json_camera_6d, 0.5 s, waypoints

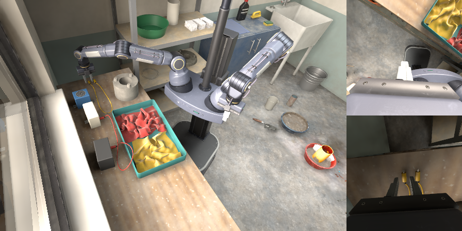R -599 -249 1513, -8 66 74, 87 -31 37, 30. L 252 12 1029, -8 66 74, -82 -48 33, 0. Base. Camera 1042, 8 -66 -75
{"right": {"position": [-0.599, -0.249, 1.513], "rotation": [-0.481, -0.678, 0.556, 0.873, -0.314, 0.373], "gripper": 0.030}, "left": {"position": [0.252, 0.012, 1.029], "rotation": [-0.573, 0.580, -0.580, -0.815, -0.475, 0.330], "gripper": 0.000}, "base": [0.000, 0.000, 0.000]}

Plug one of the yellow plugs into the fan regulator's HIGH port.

{"right": {"position": [-0.599, -0.242, 1.521], "rotation": [-0.481, -0.679, 0.554, 0.873, -0.313, 0.374], "gripper": 0.000}, "left": {"position": [0.252, 0.012, 1.029], "rotation": [-0.573, 0.580, -0.580, -0.815, -0.476, 0.329], "gripper": 0.000}, "base": [0.000, 0.000, 0.000]}
